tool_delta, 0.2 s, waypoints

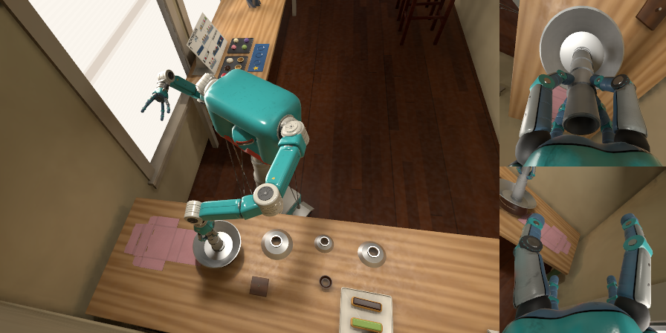R -631 1009 1074, -18 17 -97, -98 2 18, 126, tips 0 -73 123, 72 0 123, 0 72 123, -72 0 123. L -358 1202 487, 0 100 0, 89 0 -46, 35, tips 0 23 122, 25 0 122, 0 -25 122, -23 0 122. Base. Camera 1456, -12 82 56, 99 15 0

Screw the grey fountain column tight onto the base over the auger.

R500500500500500500500 L501500510500500500485t501479489i459493468m507542467r531491481 B500500500
